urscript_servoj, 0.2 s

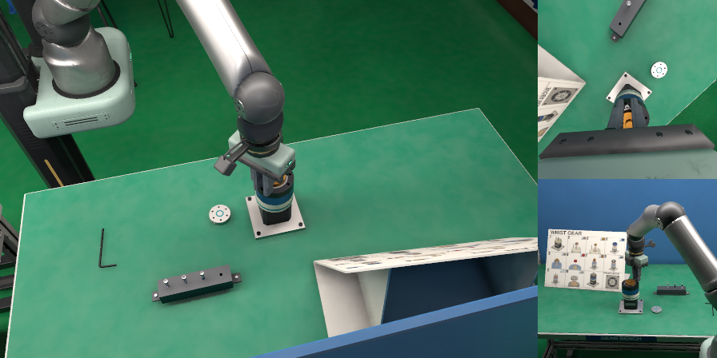R joints 36 40 -25 87 20 57 71, 386 -465 147, 0 0 -100, -67 75 0, 12. Torso joints 522. Camera 291 -962 827, 13 60 -79, 97 -23 -2
servoj([0.6358, 0.7064, -0.4411, 1.5253, 0.3432, 0.9862, 1.2381])
rq_move(227)
set_torso([0.522])

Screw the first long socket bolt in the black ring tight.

servoj([0.7030, 0.6965, -0.3396, 1.5109, 0.2648, 0.9801, 0.8592])
